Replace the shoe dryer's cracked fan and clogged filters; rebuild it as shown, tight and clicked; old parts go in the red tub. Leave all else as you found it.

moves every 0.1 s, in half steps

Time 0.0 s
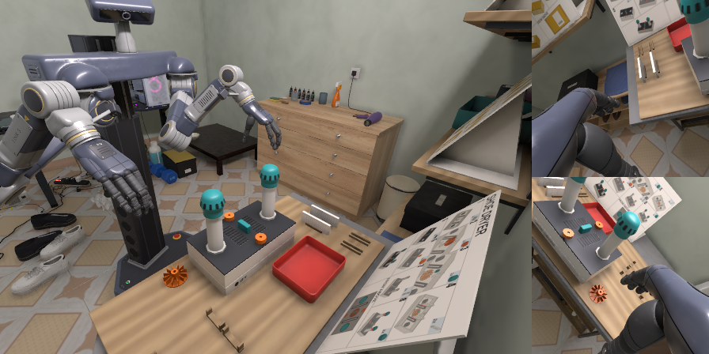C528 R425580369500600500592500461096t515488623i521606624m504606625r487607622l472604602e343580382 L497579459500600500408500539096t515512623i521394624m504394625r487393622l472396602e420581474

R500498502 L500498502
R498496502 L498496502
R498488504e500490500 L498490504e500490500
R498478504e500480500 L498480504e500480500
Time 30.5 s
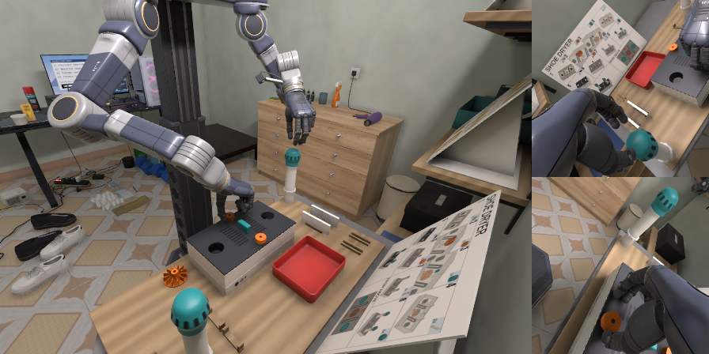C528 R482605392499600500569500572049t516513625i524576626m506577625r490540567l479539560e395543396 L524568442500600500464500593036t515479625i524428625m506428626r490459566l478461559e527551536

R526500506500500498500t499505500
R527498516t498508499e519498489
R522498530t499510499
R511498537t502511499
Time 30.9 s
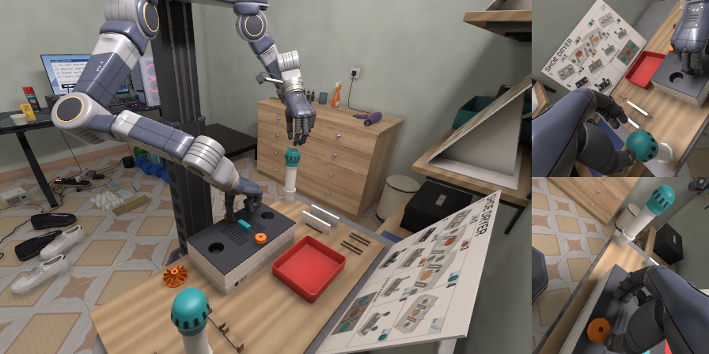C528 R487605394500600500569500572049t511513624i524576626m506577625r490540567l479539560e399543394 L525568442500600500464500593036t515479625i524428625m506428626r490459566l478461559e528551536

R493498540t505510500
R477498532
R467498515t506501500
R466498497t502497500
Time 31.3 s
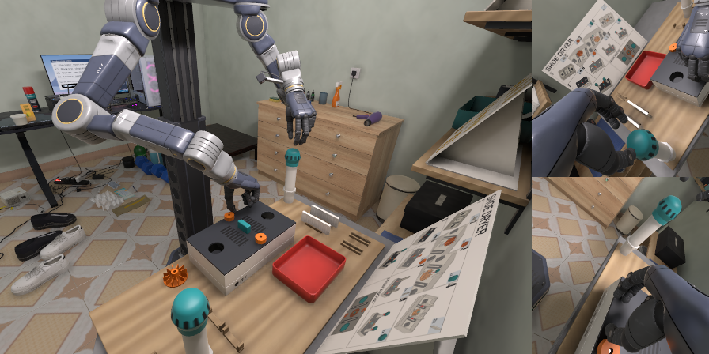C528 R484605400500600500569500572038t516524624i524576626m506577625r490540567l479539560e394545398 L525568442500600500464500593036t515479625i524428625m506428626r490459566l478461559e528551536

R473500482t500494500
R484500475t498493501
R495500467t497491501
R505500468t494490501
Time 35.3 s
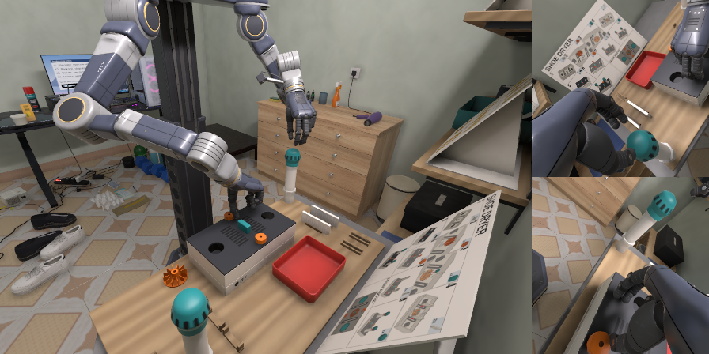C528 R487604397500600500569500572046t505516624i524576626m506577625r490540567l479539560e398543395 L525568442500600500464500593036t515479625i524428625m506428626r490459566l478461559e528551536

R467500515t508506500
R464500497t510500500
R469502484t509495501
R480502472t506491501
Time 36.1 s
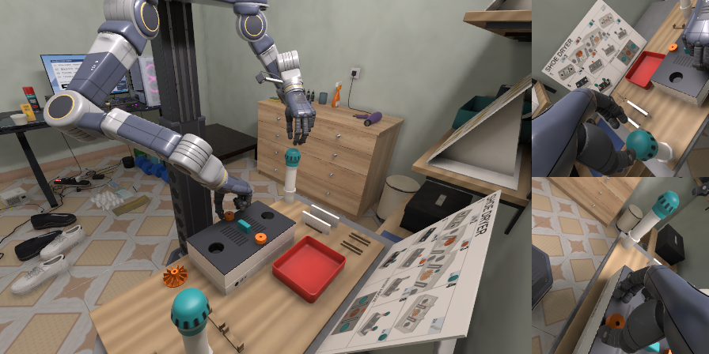C528 R480604392500600500570500572047t520515625i524576626m506577625r490540567l479539560e393542396 L524568442500600500464500593036t515479625i524428625m506428626r490459566l478461559e528551536

R487500485t494498500
Rt498503500
Rt500504500
hold
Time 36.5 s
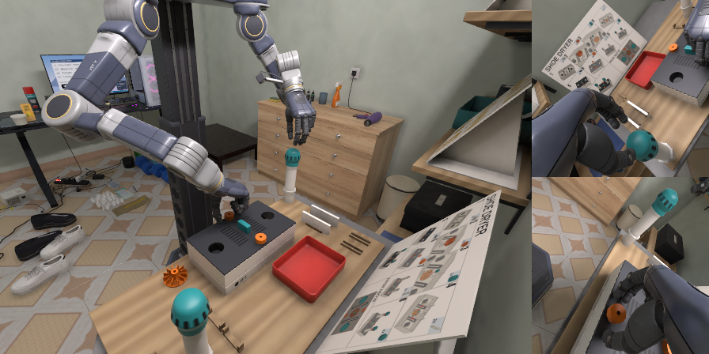C528 R478604390500600500569499572047t515515625i524576626m506577625r490540567l479539560e392542396 L525568442500600500464500593036t515479625i524428625m506428626r490459566l478461559e528551536

hold
hold
R498500500
R498502500
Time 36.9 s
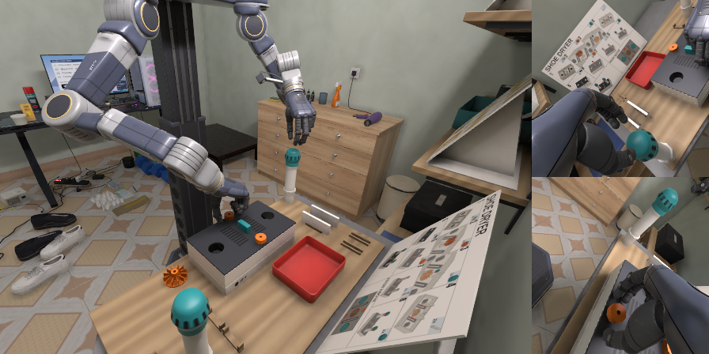C528 R478605390500600500569500572045t515516625i524576626m506577625r490540567l479539560e392542396 L525568442500600500464500593036t515479625i524428625m506428626r490459566l478461559e528551536

Rt500501500
hold
hold
R511496511
R525492518
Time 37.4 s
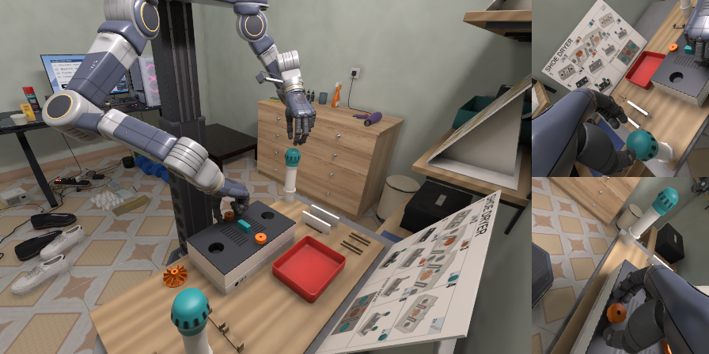C528 R479605391500600500569500572045t515517625i524576626m506577625r490540567l479539560e393542396 L525568442500600500464500593036t515479625i524428625m506428626r490459566l478461559e528551536

R527494514
R524496506
R525498508498500500500t499505499
R525498514t499508499
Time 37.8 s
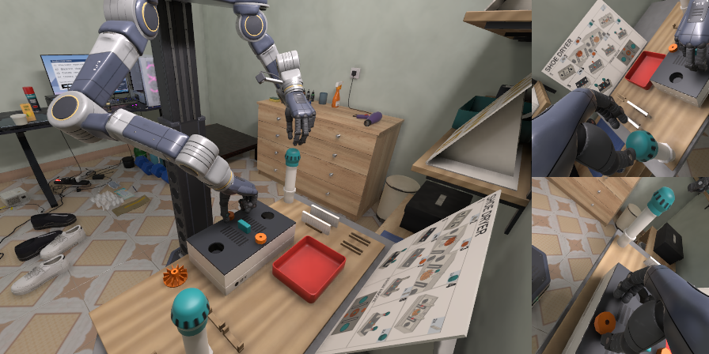C528 R484604392500600500570500572051t515511625i524576626m506577625r490540567l479539560e397542394 L524568442500600500464500593036t515479625i524428625m506428626r490459566l478461559e528551536

R522498524t499510499
R513496533t501511499
R499496538t504510499
R483498535e483502509
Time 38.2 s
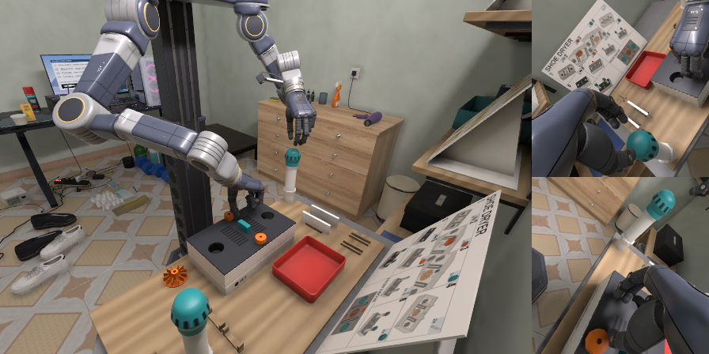C528 R488604397500600499569501572041t511520623i524576626m506577625r490540567l479539560e398543395 L525568442500600500464500593036t515479625i524428625m506428626r490459566l478461559e528551536

R470500522t506503500
R468500503500500500500t502497501
R471500490t500495501
R479500480t499494501
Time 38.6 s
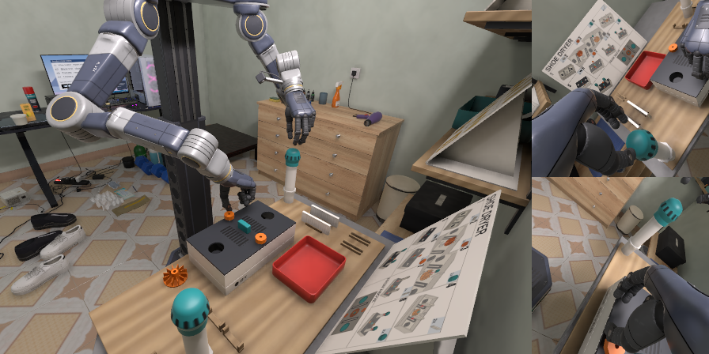C528 R482604399500600500569500572038t517524623i524576626m506577625r490540567l479539560e393543397 L524568442500600500464500593036t515479625i524428625m506428626r490459566l478461559e527551536

R488500473t497492501
R495500467t495490501
R493502463t493489501
R489504461500506498500t490491500
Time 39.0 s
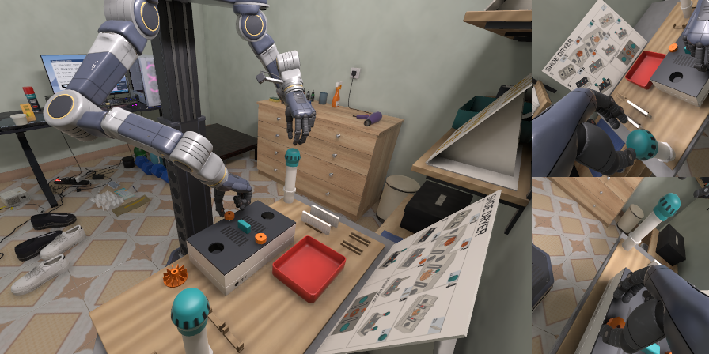C528 R479604393500600499570501572046t519516625i524576626m506577625r490540567l479539560e392542396 L524568442500600500464500593036t515479625i524428625m506428626r490459566l478461559e528551536

R490504477500536500500
R494502496500570502500t500502500e452524552
R498498506498584500500t502504500
R500496506498580500500
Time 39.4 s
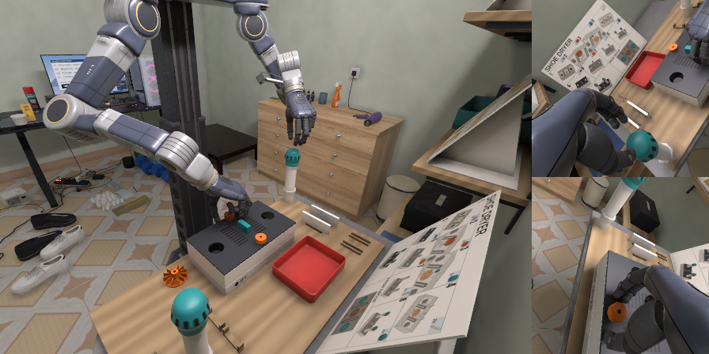C528 R478605390499600500593501536047t514515624i524576626m506577625r490540567l479539560e384547406 L525568442500600500464500593036t515479625i524428625m506428626r490459566l478461559e528551536

R502496502500550498500
R502498500500518500500t501501500
R500500500
hold
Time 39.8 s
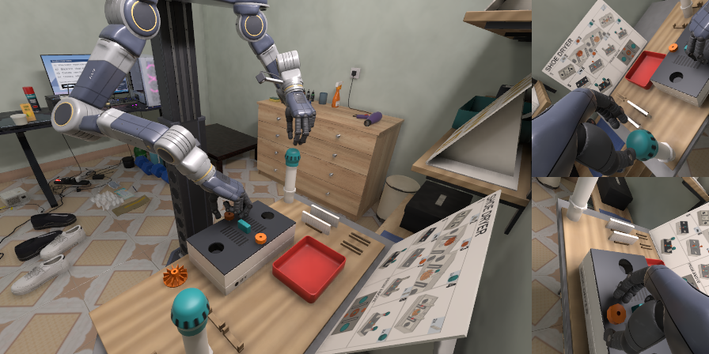C528 R479604390499600500599501514045t515517624i524576626m506577625r490540567l479539560e382550413 L525568442500600500464500593036t515479625i524428625m506428626r490459566l478461559e528551536

hold
hold
R496498504
R496498504
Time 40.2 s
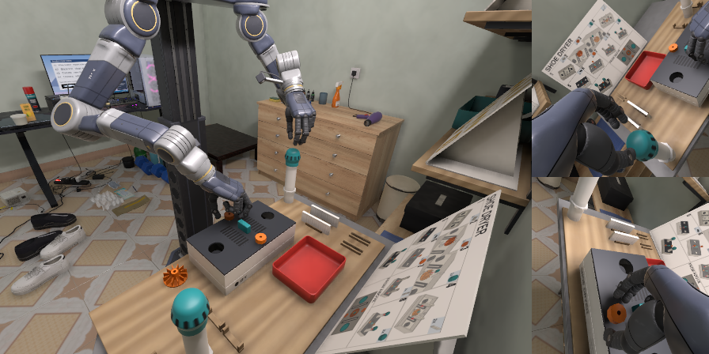C528 R478604390499600500599501514045t515517624i524576626m506577625r490540567l479539560e382550413 L525568442500600500464500593036t515479625i524428625m506428626r490459566l478461559e528551536

hold
hold
R500498502500498498500t500504500i500495500m500496500
R502496500500496498500t500505500i500494500m500495500
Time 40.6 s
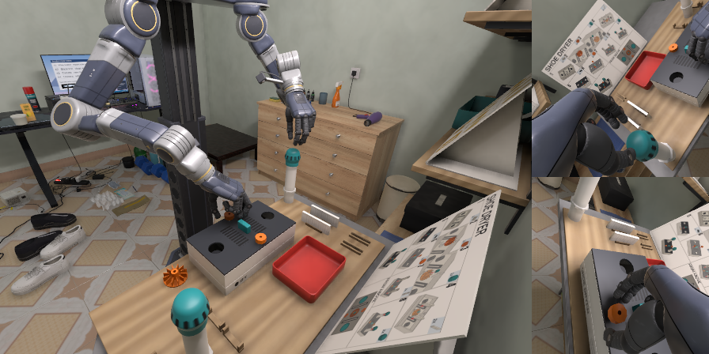C528 R478604390500600500599500515043t515518624i524575626m506576625r490540567l479539560e381549413 L525568442500600500464500593036t515479625i524428625m506428626r490459566l478461559e528551536

R500498500500496498500t500505500i500494500m500495500
R500500502500496500500t500504500i500494500m500495500
R500498502500496500500t500504500i500494500m500495500
R500498502500494500500t500504500i500494500m500495500
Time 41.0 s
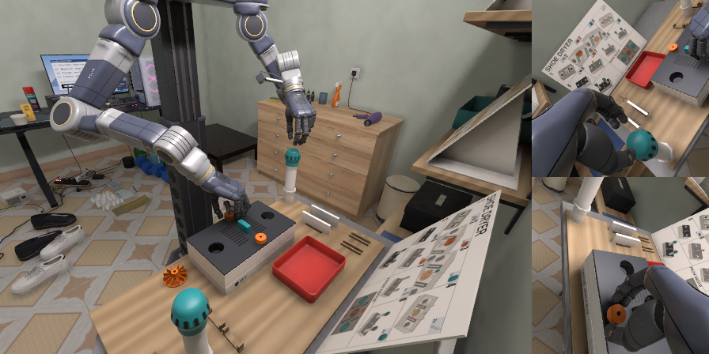C528 R478604390500600500598500518030t515523624i524567626m506569625r490540567l479539560e382549412 L525568442500600500464500593036t515479625i524428625m506428626r490459566l478461559e528551536

R498498502500488500500t500504500i500494500m500495500
R498500502500476500500t500505500i500494500m500495500
R498500502500446500500t500502500i500493500m500495500
R498500500500418500500i499497499m499500500
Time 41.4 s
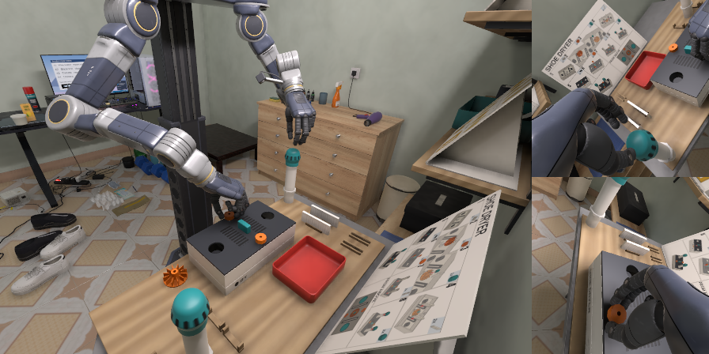C528 R478604390500600500592500540022t515526625i525562627m506564626r490540567l479539560e384546405 L524568442500600500464500593036t515479625i524428625m506428626r490459566l478461559e528551536

R500500500500406500500t500508498i499495498m500497499r500500498l500500499
R500500500500404500500t501515496i498492497m500495498r500500497l500500497
R500498500500404500500t501519495i498490497m500493497l501500497e585458434
R500498500500404500500r500500497l501501497
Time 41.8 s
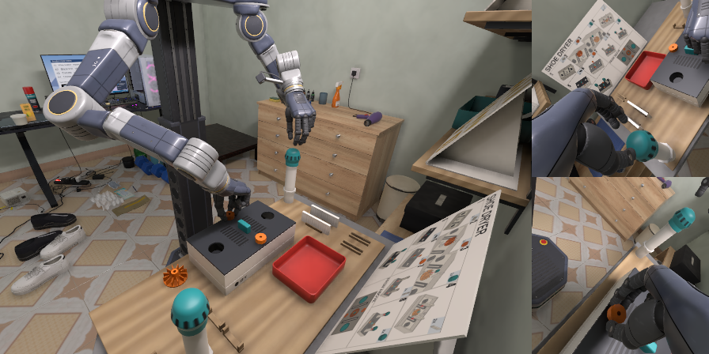C528 R478604390500600500543500590020t516528624i524561626m506563625r490540564l479539557e400538389 L524568442500600500464500593036t515479625i524428625m506428626r490459566l478461559e528551536

R500498502500404500500i498489497m500492497r500500497e596460457
R502498502500404500500i498488496r500500497l501500498
R502498502500404500500i498489496r500500497l500500498
R502498502500410500500e583468488
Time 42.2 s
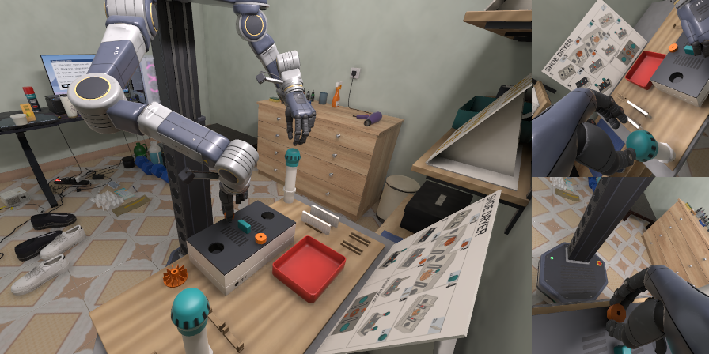C528 R478604390500600500482500598019t516528624i524561626m507563625r490540561l479540555e419530383 L524568442500600500464500593036t515479625i524428625m506428626r490459566l478461559e527551536

R502496502500444500500r500501497l500500498
R502492504500480500500
Rm499491496r500501498l500501498
hold
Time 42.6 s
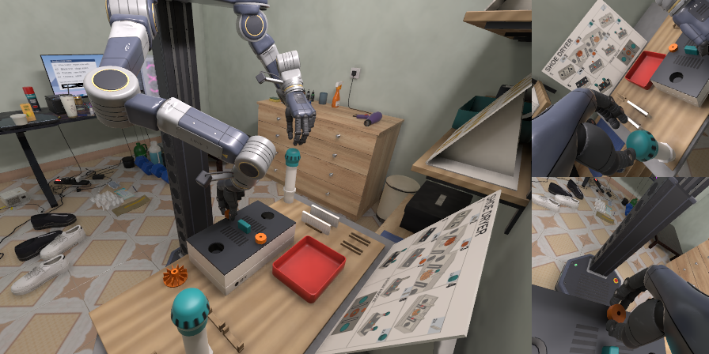C528 R478603390500600501449499586019t516528624i525561626m507563625r490541558l478540552e426527382 L525568442500600500464500593036t515479625i524428625m506428626r490459566l478461559e527551536

hold
R502490502r500501499l500501499
R498482498500506500500
R480478476498526500500
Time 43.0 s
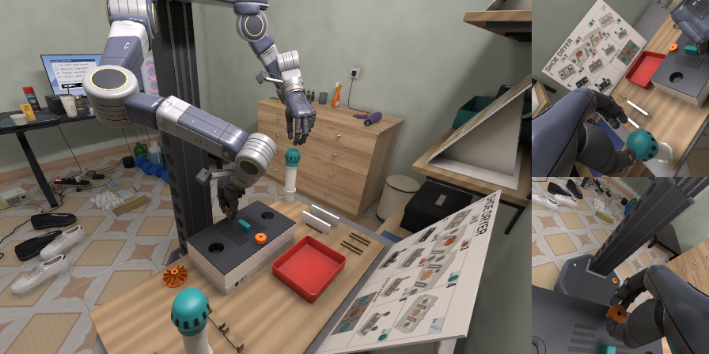C528 R479601390500600501451499587019t515528624i524560626m506563625r490542557l478542551e425527381 L525568442500600500464500593036t515479625i524428625m506428626r490459566l478461559e527551536

R458480449498548500500r500501499
R445486430500560500500e424498494
R440492421500564500500e428496498
R438494417500564500500e433498505
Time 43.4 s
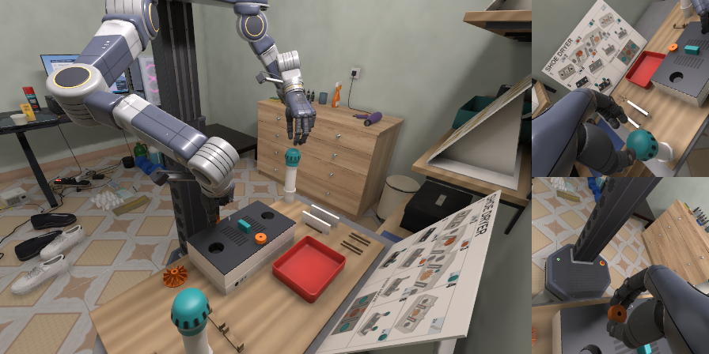C528 R468598376500600500490500599019t515528624i524560626m506563625r490543556l478542551e409526380 L524568442500600500464500593036t515479625i524428625m506428626r490459566l478461559e528551536

R438496419500564500500e439500507
R440500419500564500500e447500510
R440500419500564500500e457500509
R444504425500564500500
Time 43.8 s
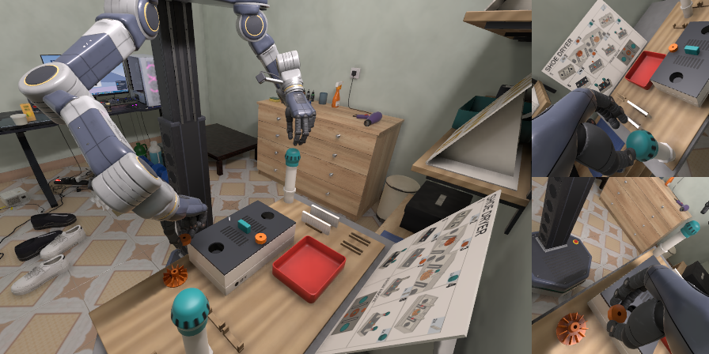C528 R455598357500600501538499592019t515528624i524560626m506563625r490543556l478542551e397526382 L525568442500600500464500593036t515479625i524428625m506428626r490459566l478461559e527551536

R447512430498562502500
R453522438498562502500
R458532447498564500500
R471550462498564500500e480522523
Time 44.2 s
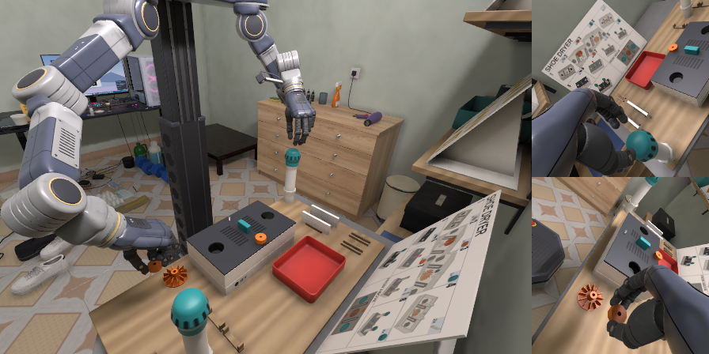C528 R444603343500600501577499564019t515528624i524560626m506563625r490543556l478542551e391529386 L524568442500600500464500593036t515479625i524428625m506428626r490459566l478461559e527551536

R482568477498562500500t503518495
R491580491498558500500
R498578500498550500500
R502558504498532500500
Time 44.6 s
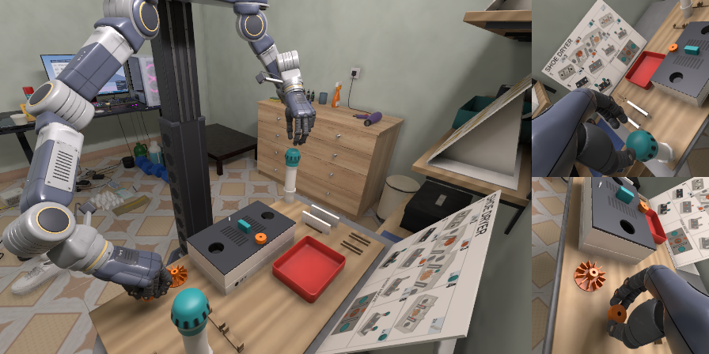C528 R442619339500600501597499525019t515528625i524560626m506563625r490543556l478542551e390537393 L524568442500600500464500593036t515479625i524428625m506428626r490459566l478461559e527551536

R502534504498514500500
R502514504
R502502502
hold
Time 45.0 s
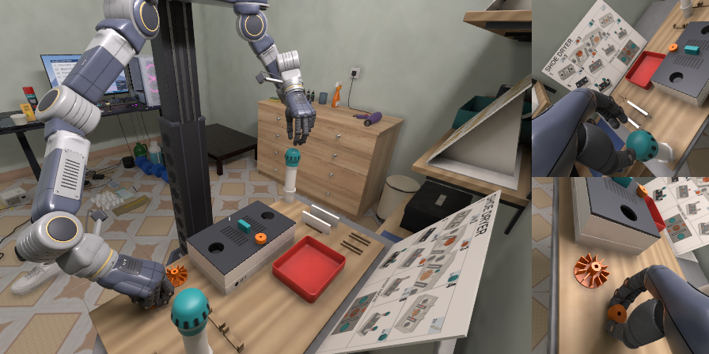C528 R442624339500600500598499519019t515528625i524560626m506563625r490543556l478542551e391539394 L525568442500600500464500593036t515479625i524428625m506428626r490459566l478461559e527551536

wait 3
R502498502
hold
R502498502
hold
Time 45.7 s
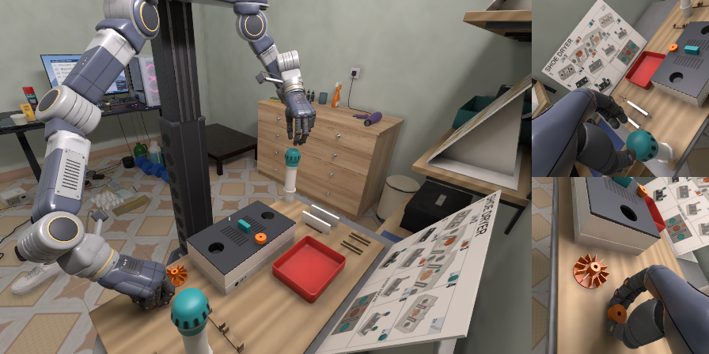C528 R442624339500600500598500519019t515528625i524560626m506563625r490543556l478542551e391539394 L524568442500600500464500593036t515479625i524428625m506428626r490459566l478461559e527551536

hold
Rt502514497i498492498m500494498
Rt501505499i499497499m500498499
Rt500499500i500501500m500501500
R500496502t500498500i500502500m500502500
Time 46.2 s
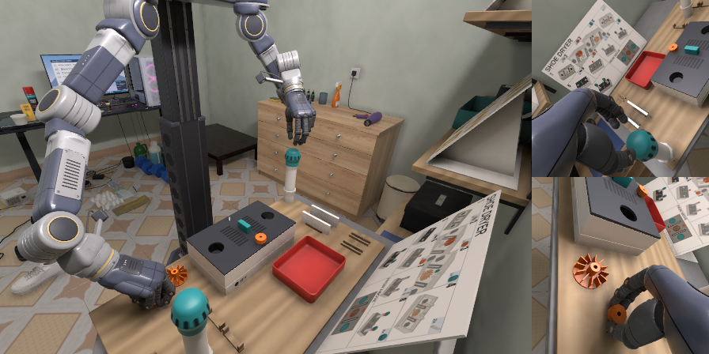C528 R442624339500600500598500519022t515526625i524562626m506564625r490543556l478542551e391539394 L524568442500600500464500593036t515479625i524428625m506428626r490459566l478461559e527551536

R500486502t500497500i500503500m500503500
R500472502500502500500t500496500i500504500m500504500
R502448504500512500500t500490499i500514499m500511500r500500503l501498504e459488509
R505428508500524500500t500493499r500499504l500499503
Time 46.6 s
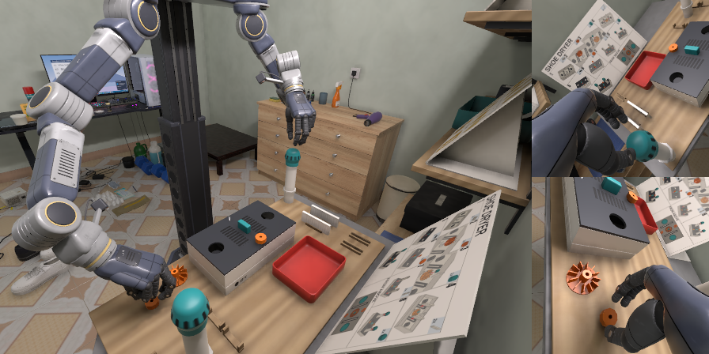C528 R443616339500600500599500513038t515519624i524572626m506573625r490542558l478541553e386538395 L525568442500600500464500593036t515479625i524428625m506428626r490459566l478461559e527551536

R521418516500534500500t500496500r500498507l501498505
R540418523500540500500i500502500r500499504l500500503
R560432533500542500500r499501503l500500503e466494519
R573448540500542500500r500500502l500500502
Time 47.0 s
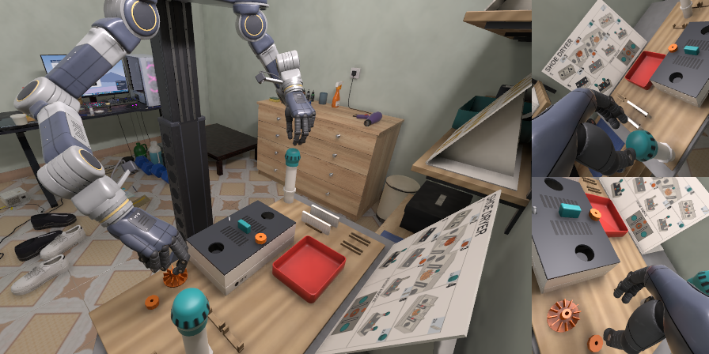C528 R453600344500600499599500484045t515517625i524576625m506576625r490542563l478540557e375537401 L524568442500600500464500593036t515479625i524428625m506428626r490459566l478461559e527551536

R583464545502540498500r500500502
R587478547502538498500l501500501
R588488549500536500500r500499501l501500501
R588494549500534500500r500499501
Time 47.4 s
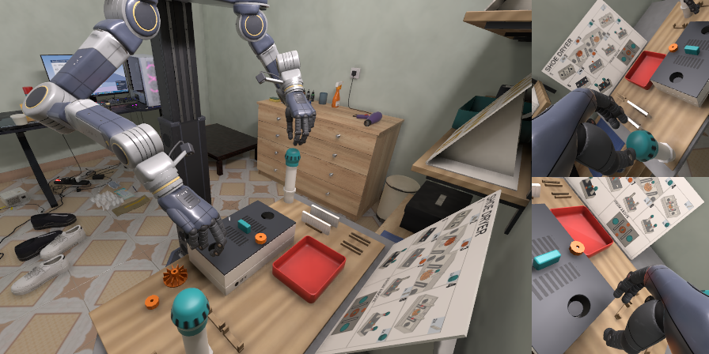C528 R472596354500600500590500457045t515517625i524576625m506576625r490541565l479540559e378539402 L525568442500600500464500593036t515479625i524428625m506428626r490459566l478461559e528551536

R588496549500534500500r500499501l500499501
R587498547500534500500
R587502547498534500500
R583504547498534500500
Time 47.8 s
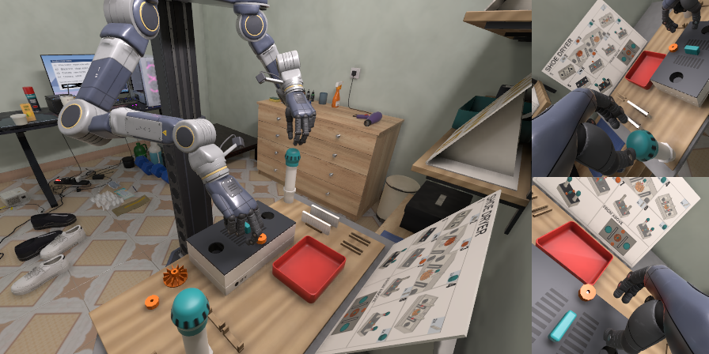C528 R491596364500600500577500436045t515517625i524576625m506576625r490540566l479539559e393548403 L525568442500600500464500593036t515479625i524428625m506428626r490459566l478461559e528551536

R569512540498532500500e572522504
R552518528500526500500
R527512516500516500500
R506504506
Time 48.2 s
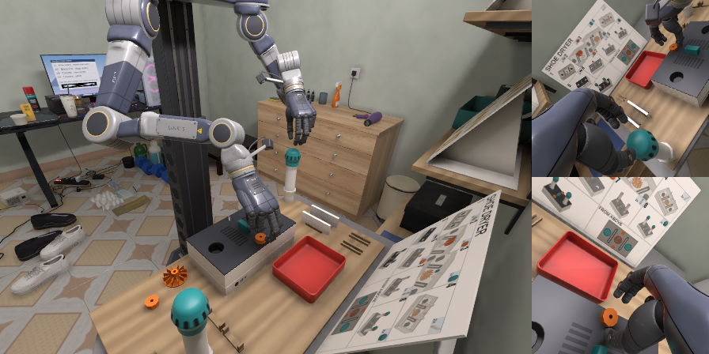C528 R501599369499600500565500424045t515517625i524576625m506576625r490540566l479539559e405552404 L525568442500600500464500593036t515479625i524428625m506428626r490459566l478461559e528551536

hold
hold
hold
hold
R500512502t500506500i500495500m500495500
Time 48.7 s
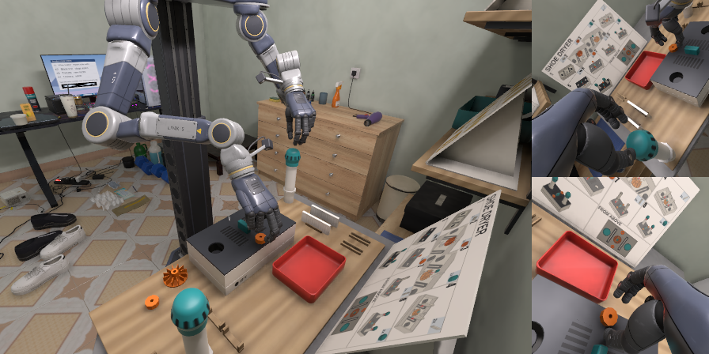C528 R500599369500600500566500425045t515517625i524576625m506576625r490540566l479539559e405552404 L525568442500600500464500593036t515479625i524428625m506428626r490459566l478461559e527551536

R498524502
R498526502500498498500t500505500i500495500m500495500
R496520500t500505500i500495500m500495500
R498512502500498500500t500505500i500495500m500495500
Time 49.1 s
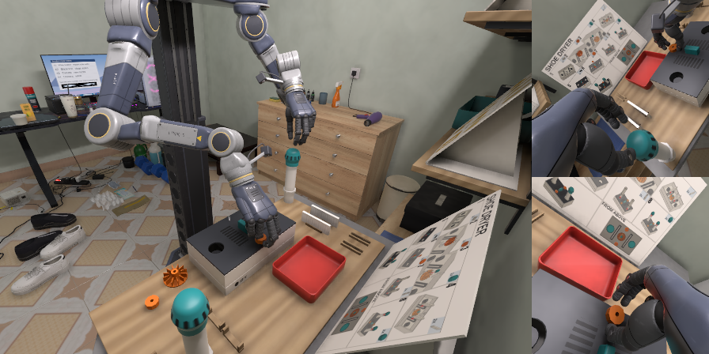C528 R500604369501600500566500425032t515524625i524570625m506570625r490540566l479539559e405553406 L525568442500600500464500593036t515479625i524428625m506428626r490459566l478461559e527551536

R498504502500496500500t500505500i500495500m500495500
Rt500505500i500495500m500495500
R498498500498494500500t500501500i500495500m500495500
R498498500498488500500i500495500m500498500
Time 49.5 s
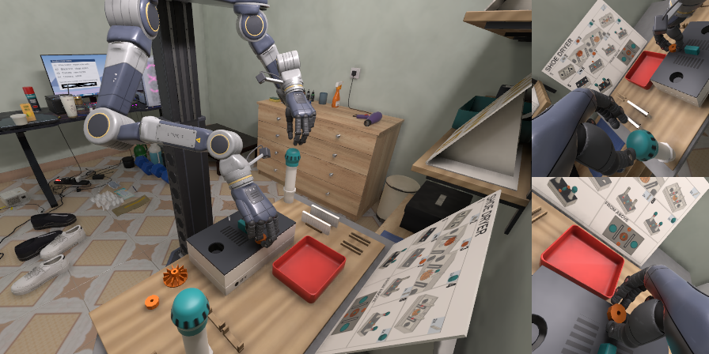C528 R500605369500600500569500427022t515527625i524563625m506564626r490540566l479539559e404553406 L525568442500600500464500593036t515479625i524428625m506428626r490459566l478461559e527551536

R498498500500476500500i500495500m500501500
R498498502502452500500t500507498i499498499m500497499e479466456
R498500504502430500500t500515496i499496498m500494498r500501498l500501498
R498500502500422500500t501520494i498493497m499491496r500500497l501500497
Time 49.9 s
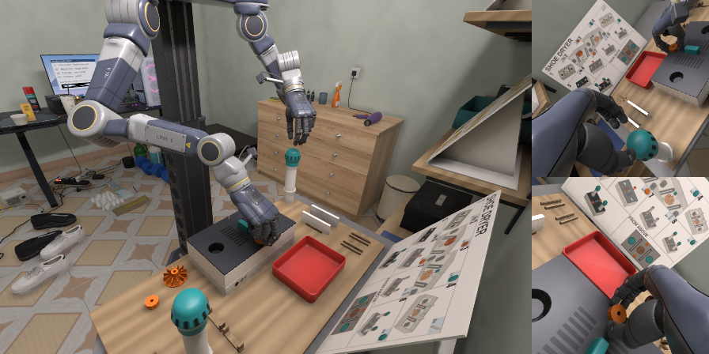C528 R500605370500600500589500454021t516528625i524562625m507564625r490540565l478539559e400546398 L525568442500600500464500593036t515479625i524428625m506428626r490459566l478461559e528551536

R498498500500424500500i498492497r500500497l501501497
R498498498500428500500t500518495r500500497l501501498
R498498498500428498500r500500497l500500498
R498496498500426498500t499518495r500500497l500500498
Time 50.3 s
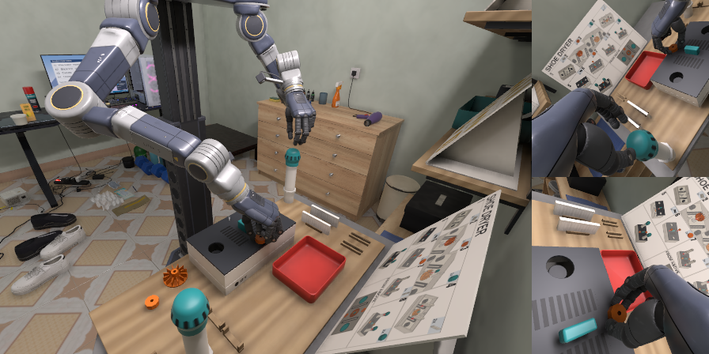C528 R500605370499600500600501501019t517529624i523562625m506563625r490540562l479540556e402536387 L525568442500600500464500593036t515479625i524428625m506428626r490459566l478461559e528551536

R500496498500422498500
R500498498502412500500t498517495r500501497l500501498
R502496498502410500500
R502496500500440498500e569474487
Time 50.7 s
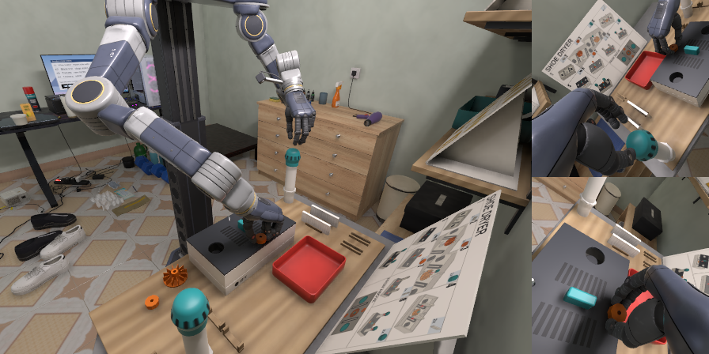C528 R500605369499600500576500565019t517529624i523563625m506564625r490541558l479541553e418532384 L524568442500600500464500593036t515479625i524428625m506428626r490459566l478461559e528551536

R504496500t497517495i499491497r499501498l500501498
hold
R502496500
Rt497513496i499493498m500494498r500501500
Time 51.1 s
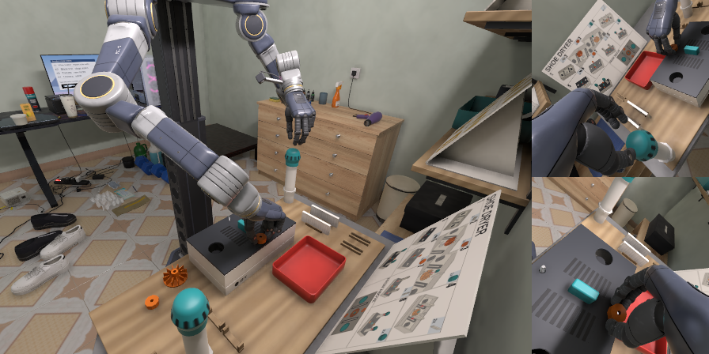C528 R500605369500600500569500572019t517529624i524562625m506564625r490542556l478542551e421530383 L524568442500600500464500593036t515479625i524428625m506428626r490459566l478461559e527551536

R504496500500500500500t499504499i500498499m500498499
R504496500500498500500t500499500i500501500m500501500r500500501l500500501
Rt500498500i500502500m500502500r500499500
R502496502500500500500t499497500i499503500m500503500
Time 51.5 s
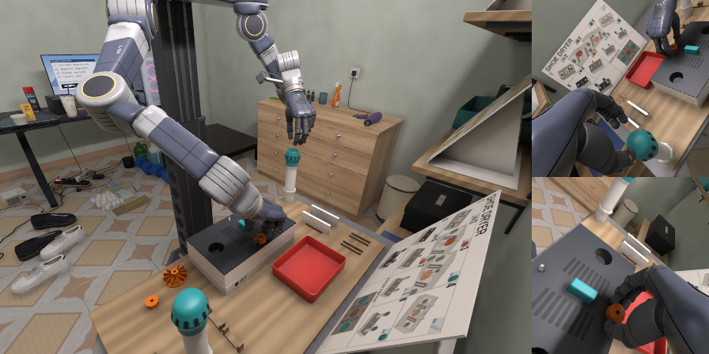C528 R500605369500600500569500573024t518526625i524564625m506565625r490542557l478542552e421530383 L525568442500600500464500593036t515479625i524428625m506428626r490459566l478461559e527551536

R500498504500502500500t499497500i500504500m500504500
R498498504t498490499i500511500m500510500r500500502l501498503
R498496504t498492499r500499506l500499503
Rt499495500l501498505
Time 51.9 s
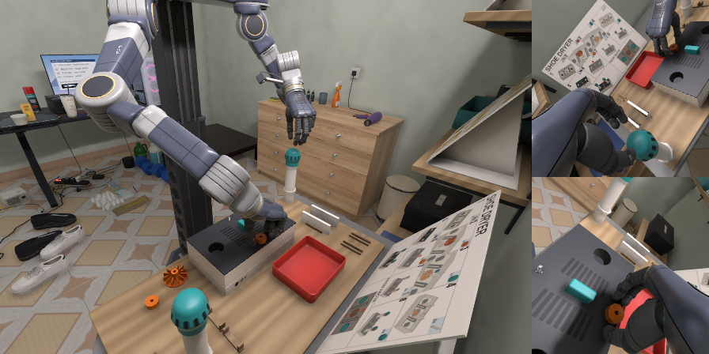C528 R500604369500600500569500572041t516518624i524574625m506574625r490541559l478540554e421530383 L525568442500600500464500593036t515479625i524428625m506428626r490459566l478461559e527551536

Rt499499500l501499504
Rr500500502l501499504
Rr500500502l500500502
Rr500500502
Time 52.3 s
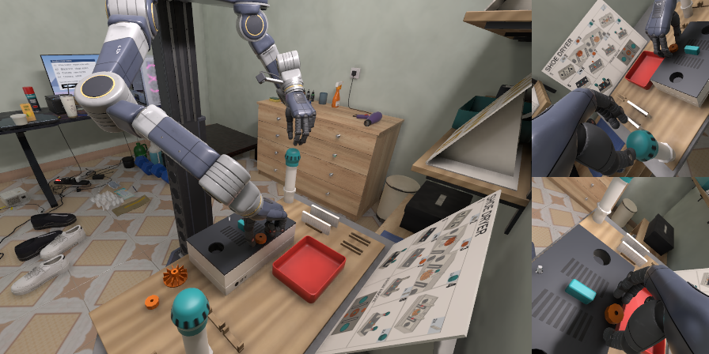C528 R500604369500600500569500572044t515517624i524576625m506576625r490540564l478539559e421530383 L525568442500600500464500593036t515479625i524428625m506428626r490459566l478461559e527551536

Rr500500502l500500501
hold
R506500506r500500501
R515500515
R523500516
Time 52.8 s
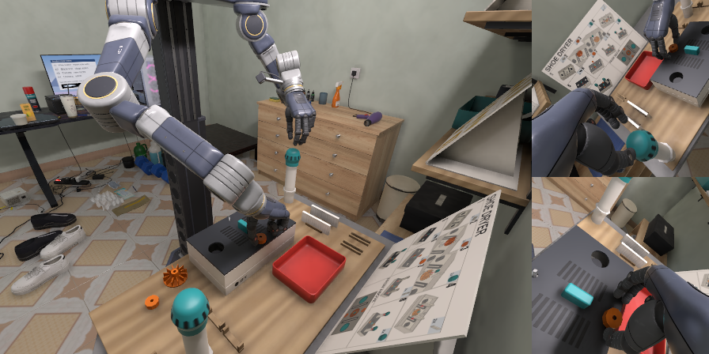C528 R502605371500600500569500572045t515516624i524576625m506576625r490540566l478539560e422530383 L525568442500600500464500593036t515479625i524428625m506428626r490459566l478461559e527551536

R523500508
R524498506t500503500
R527498512t500506500
R524496522
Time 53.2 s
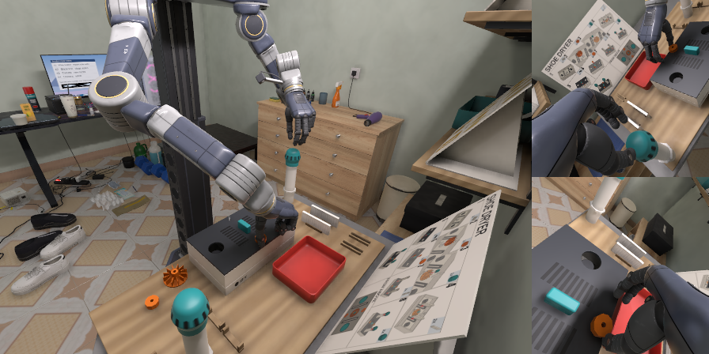C528 R507605371500600500569500572050t514511624i524576625m506576625r490540566l478539560e427530384 L524568442500600500464500593036t515479625i524428625m506428626r490459566l478461559e527551536

R517496533t501510500
R503498538t503510500
R483498537t506509500
R470498524t507505500e462506497
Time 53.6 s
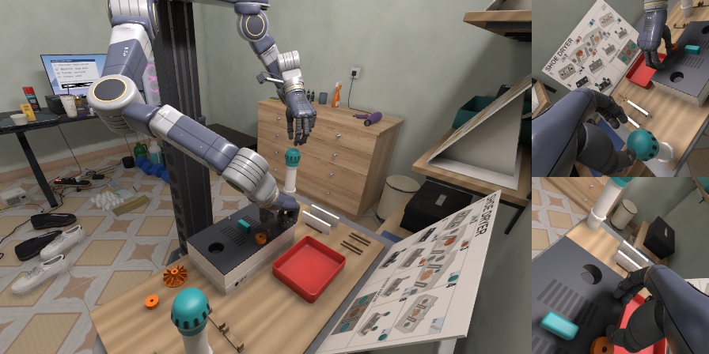C528 R508604378500600500569500573040t513522624i524576625m506576625r490540566l478539560e425532384 L525568442500600500464500593036t515479625i524428625m506428626r490459566l478461559e527551537

R463498505t505500500e466502495
R469500490t502498500e478500498
R478500478t499496500
R488500473t497493500
